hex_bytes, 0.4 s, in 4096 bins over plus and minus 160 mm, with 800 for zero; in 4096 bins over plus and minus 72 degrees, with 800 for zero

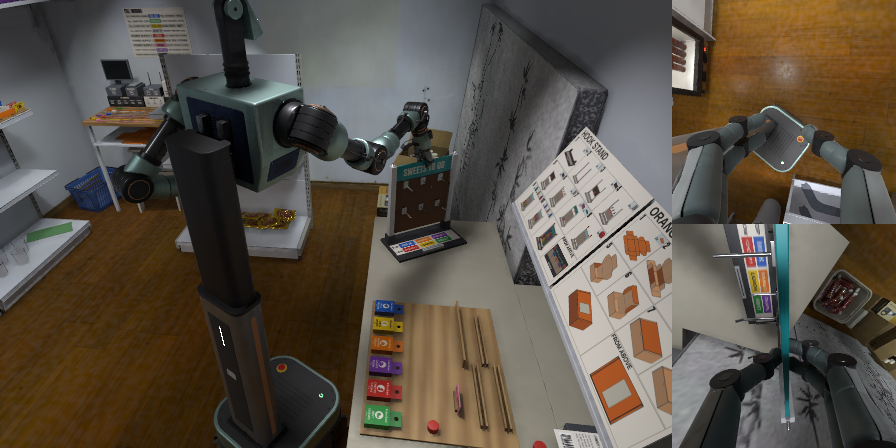R 327 735 1534, 26 95 17, -39 -5 92, 0, tips 0 -8 145, 12 8 146, -12 8 146. L -494 907 1333, -32 93 -18, 10 22 97, 39, tips 0 29 146, 12 -28 146, -12 -28 147. Base. Camera 1878, -2 55 84, 100 3 0

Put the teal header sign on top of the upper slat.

8197FB8358067FF80EFFF800800800800800800800800800800800800800800800AF8800800800800800800800800800800800800
